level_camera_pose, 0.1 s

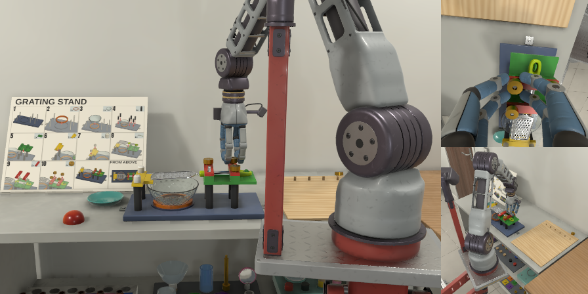R 34 308 1228, 0 100 0, 17 0 -99, 17, tips 18 -16 146, 18 17 147, -18 17 147, -18 -16 146. Base. Camera 1281, 0 22 97, 100 0 0
R509577557500600500517500401017t500500500i500500500m500500500r500500500 B500500500

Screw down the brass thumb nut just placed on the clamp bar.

R509577557500600500539500408016i500500499
